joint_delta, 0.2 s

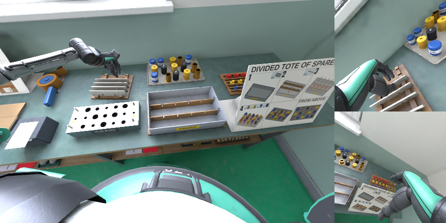R joints 10 124 32 102 117 -79 28, 418 -310 527, 0 0 -100, 100 0 0, 96, tips 15 -12 123, 21 106 124, 4 106 125, -13 107 122, -28 104 102. L joints 76 71 -83 99 53 -49 49, 565 362 112, 5 0 -100, -99 -13 -5, 12, tips 15 -33 124, 23 -61 125, 6 -61 126, -10 -40 66, -22 -39 60. Torso joints 281. Base. Head 8 53. Camera 109 10 520, 52 9 -85, 14 -99 -1

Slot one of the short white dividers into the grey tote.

L486500504414558548408501t500500500i500500500m500501499r500500499l501500499 B500500500
